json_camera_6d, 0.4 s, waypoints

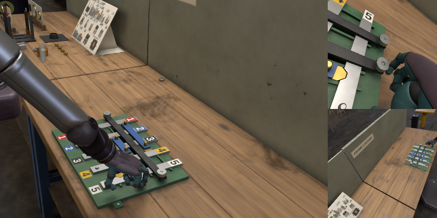R -104 219 1030, -5 89 46, 96 -8 26, 41, tips 15 10 114, 13 88 115, 6 44 74, -10 41 66, -21 39 60. Base. Camera 702, 5 -89 -45
{"arm": {"position": [-0.104, 0.219, 1.030], "rotation": [-0.273, -0.452, 0.849, 0.961, -0.083, 0.264], "gripper": 0.041, "thumb": [0.015, 0.010, 0.114], "index": [0.013, 0.088, 0.115], "middle": [0.006, 0.044, 0.074], "ring": [-0.010, 0.041, 0.066], "little": [-0.021, 0.039, 0.060]}, "base": [0.000, 0.000, 0.000]}

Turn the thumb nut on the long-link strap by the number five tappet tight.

{"arm": {"position": [-0.117, 0.203, 1.059], "rotation": [-0.272, -0.452, 0.849, 0.961, -0.083, 0.264], "gripper": 0.037, "thumb": [0.015, 0.010, 0.114], "index": [0.015, 0.080, 0.114], "middle": [0.006, 0.044, 0.074], "ring": [-0.010, 0.041, 0.066], "little": [-0.021, 0.039, 0.060]}, "base": [-0.001, 0.000, 0.000]}
